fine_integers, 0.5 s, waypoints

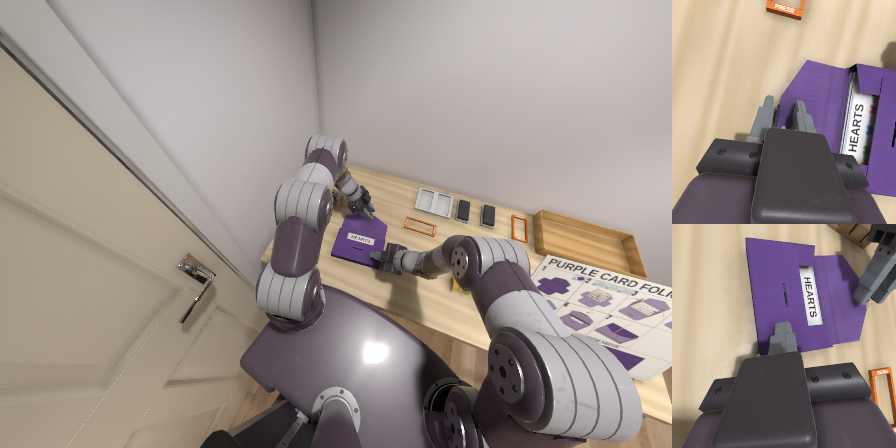R 369 122 820, 9 70 -71, 89 27 38, 0. L 526 229 810, 21 -53 -82, -96 -29 -6, 30. Base. Camera -1 40 1584, 44 30 -84, 56 -83 0
36868,12223,81950,-14194,-22268,-9809,0,52650,22936,81047,21744,-16519,7432,2984,0,0,0

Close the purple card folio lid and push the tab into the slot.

36670,12203,81466,-14206,-22316,-9712,14,51620,22993,81806,21519,-15415,5606,2987,-1,11,1
